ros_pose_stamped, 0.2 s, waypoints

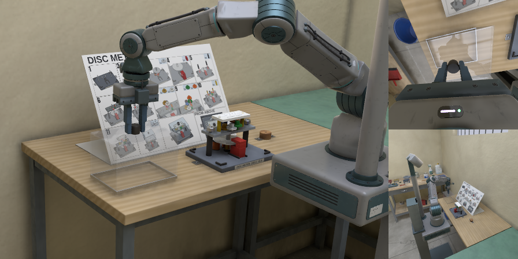R 403 502 149, 0 0 -100, -12 -99 0, 29. Base. Camera -815 1323 631, 73 -61 -31, -63 -78 5
pose: {position: {x: 0.4032, y: 0.5018, z: 0.1493}, orientation: {x: -0.998, y: 0.062, z: -0.001, w: 0.000}}
gripper: {position: 0.0289}
base: {forward: 0.0000, left: 0.0000, turn_left: 0.000}

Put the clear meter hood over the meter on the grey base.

pose: {position: {x: 0.4030, y: 0.4981, z: 0.1850}, orientation: {x: -0.998, y: 0.062, z: -0.003, w: -0.001}}
gripper: {position: 0.0210}
